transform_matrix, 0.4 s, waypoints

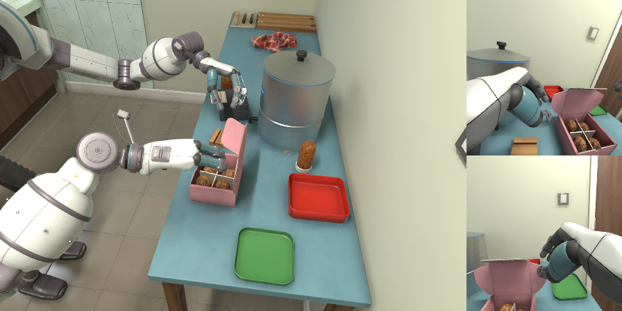R 824 -134 220, 59 49 -64, 80 -33 49, 22, tips 22 37 153, 30 79 154, 6 79 154. L 824 167 185, 22 -69 -69, -96 -4 -27, 22, tips 21 -36 153, 30 -80 155, 6 -79 154. Base. Camera 915 -686 759, -6 73 -68, 99 11 4
right matrix: -0.025 0.804 0.594 0.824 0.808 -0.334 0.485 -0.134 0.588 0.492 -0.641 0.220; gripper: 0.022; thumb: 0.022 0.037 0.153; index: 0.030 0.079 0.154; middle: 0.006 0.079 0.154
left matrix: -0.159 -0.963 0.216 0.824 -0.720 -0.036 -0.693 0.167 0.676 -0.266 -0.687 0.185; gripper: 0.022; thumb: 0.021 -0.036 0.153; index: 0.030 -0.080 0.155; middle: 0.006 -0.079 0.154
base: 0.000 0.000 0.000

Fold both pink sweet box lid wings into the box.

right matrix: 0.086 0.927 0.366 0.854 0.557 -0.349 0.754 -0.166 0.826 0.138 -0.546 0.190; thumb: 0.022 0.038 0.153; middle: 0.006 0.080 0.154
left matrix: 0.092 -0.956 0.277 0.860 -0.504 -0.285 -0.815 0.140 0.859 -0.065 -0.509 0.187
